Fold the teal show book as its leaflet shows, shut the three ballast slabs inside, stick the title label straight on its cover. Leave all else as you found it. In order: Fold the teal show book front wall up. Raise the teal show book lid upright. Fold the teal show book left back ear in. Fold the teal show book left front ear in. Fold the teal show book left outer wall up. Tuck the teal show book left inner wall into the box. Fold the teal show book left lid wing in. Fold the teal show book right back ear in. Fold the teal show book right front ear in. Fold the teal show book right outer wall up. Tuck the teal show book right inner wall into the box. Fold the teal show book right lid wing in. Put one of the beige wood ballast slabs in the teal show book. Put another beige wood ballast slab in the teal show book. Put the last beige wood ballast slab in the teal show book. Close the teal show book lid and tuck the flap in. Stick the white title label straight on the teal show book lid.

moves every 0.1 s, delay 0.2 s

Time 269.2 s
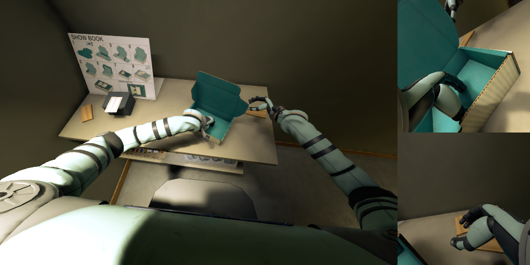C561 R559621355420550534538499592032t513517605i518562605m503562605e611596251 L509645335500600500436500423050t513492605i518430605m503429605e423598294 E506556

hold
R498499500500501500500
R493499497500505500500
R488500493500509500500 Li500498500
R486500491500512500500
R486499492501513499500 Lt497499500
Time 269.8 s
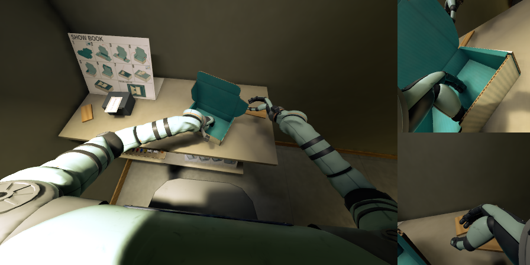C561 R557621355421550536541499591032t513517605i518562605m503562605e608599249 L509645335500600500436501423050t513492604i518430605m503430605e423598293 E506556

R486500492501513499500
R487500491502512499500
R490499489506507497500
R492498487509502495500
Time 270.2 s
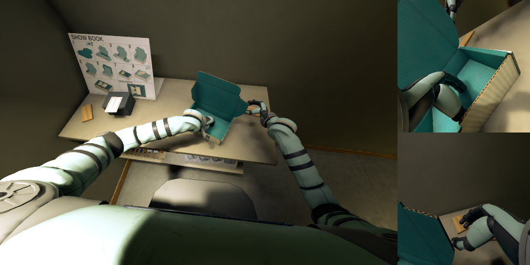C561 R552621351430550550557498582032t513517605i518562605m503562605e591613240 L509645335500600500436500423050t513492604i518430605m503429605e424598294 E506556

R493498487509500494500 Lt496499500
R493500487508500495500
R491502488505500498500t499498500 Lm501500502
R489503489502499499500t499497500
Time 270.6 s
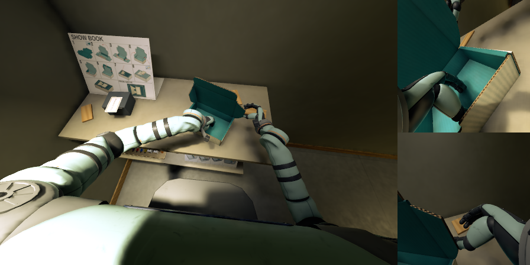C561 R549621346436548560562486577031t513519605i518562605m503562605e581618232 L509645335500600500436501423050t513492604i518430605m503429605e424599294 E506556

R489502493500494499500t499496500
R488500497499488498500t499495500
R488499501498484498500t500492501
R490498503498484498500t501490501
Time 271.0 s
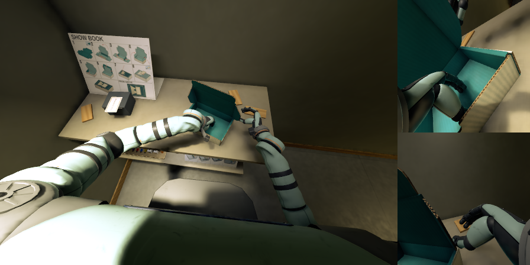C561 R545621341435547560559480579027t512522604i518562605m503562605e580618227 L509645335500600501436501423050t513492604i518429605m504429605e424599294 E506556

R494498502498490498500t502489502 Li501499500
Rt503488502
Rt503488501
Rt504490501 Lt496497500
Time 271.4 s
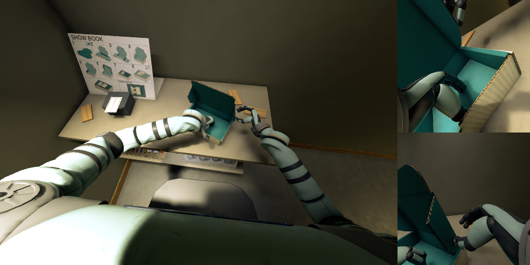C561 R542621341427551546542480589028t510521603i518562605m503562605e595612234 L509645335500600501436501423051t513493604i518429605m504430605e423599293 E506556

Lm500498502
hold
Rt503497500 Li499501500
Rt502498500 Lt496497501
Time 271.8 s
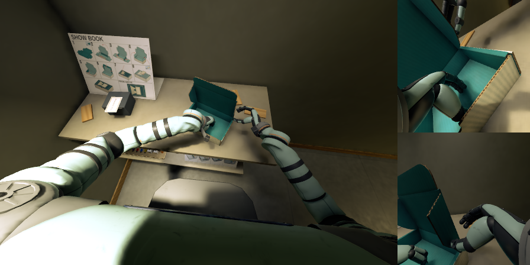C561 R542621341427551545541480589036t512513605i518562605m503562605e595611234 L509645335500600501436501423051t513493604i518428605m504430605e423599293 E506556

Rt502499500
Rt502500500
R495498504499494500500t502501500
R491495506499487498500t502501500 Lt498498500i500502500m500500501
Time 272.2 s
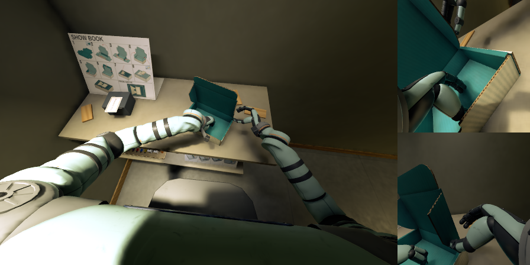C561 R542621341427551545541480589037t513513605i518562605m503562605e596611235 L509645335500600501436500423050t513492605i518429605m503429605e423599294 E506556

R489494507498486498500t502501500 Lt500493499i500506500m500503500
R488494507498489498500t501500500i500498500 Lt501485498i500511499m500506499
R485495508499493499500t501505500i500495500m500496501 Lt501481497i500512499m500507499
R484497509t501506500i500499500 Lt501484498i500509499m500505499
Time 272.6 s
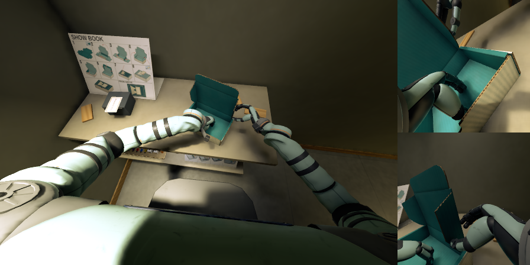C561 R538620342422553533527481594035t513514604i518562605m503562605e605604243 L509645335500600500436500423049t513492605i517431605m503430605e423598294 E506556

R487498507t502508500m500496500 Lt500488499i500505500m500501500
R492499504t502500500m500494500 Lt500494500i500503500m500497501
Rt502501500i500498500m500499500 Lt500497500i500501500m500496501
R497499501t503512498i500490498m500496499 Lt500499500
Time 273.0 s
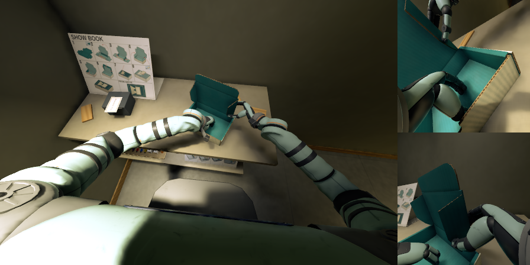C561 R533619345420554528521481596030t511517604i518561606m503558606e605602250 L509645335500600500436500423042t513489604i518432605m503435604e423598294 E506556

R497499502t504524493i500485496m500494497 Lt500500501i500500501
Rt505529490i499482494m500491496 Lt500501501i500499501m500496501
R498499502t503523492
R498499501i499484494m501491497 Lt500502500
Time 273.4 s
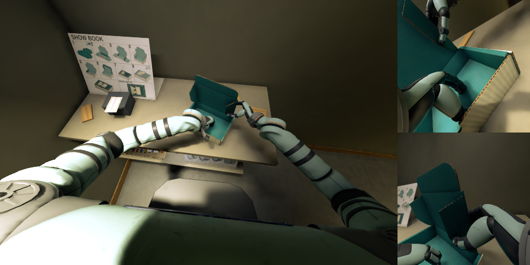C561 R532619345420554528521481596021t512523604i518557605m503555605e604602251 L509645335500600500436500423043t513489604i518432605m503434605e423598294 E506556

R499499500t500510497i500485495m501492498 Li500498500
Rt500511496i500485495m501491498
Rt500513495i500485495
Rt501516493i500485494m500491497
